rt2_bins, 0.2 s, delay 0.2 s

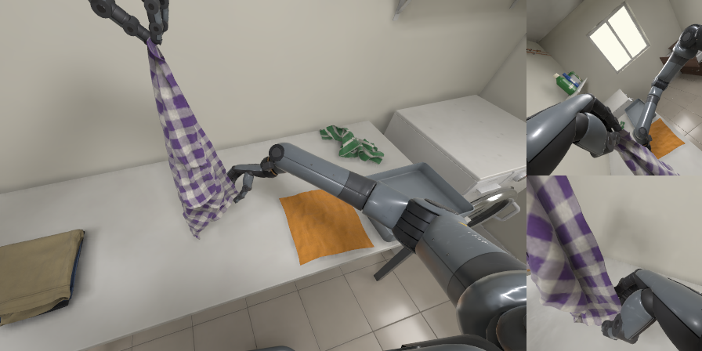R 570 38 1014, -45 55 -71, 77 63 1, 35, tips 17 22 124, 26 73 125, 6 73 124, -15 72 121. L 512 111 1483, 5 -25 -97, -12 96 -25, 0, tips 17 -45 121, 24 -57 124, 6 -57 124, -13 -53 121. Base. Head -7 49. Camera 128 -9 1595, 66 -8 -75, -12 -99 0

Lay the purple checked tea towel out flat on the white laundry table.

0 128 128 128 128 128 128 198 128 130 128 128 125 128 128 125 128 128 126 128 128 128 128 128 128 128 254 128 128 128 128 128 128 128 128 128 128 128 128 128 128 128 128 128
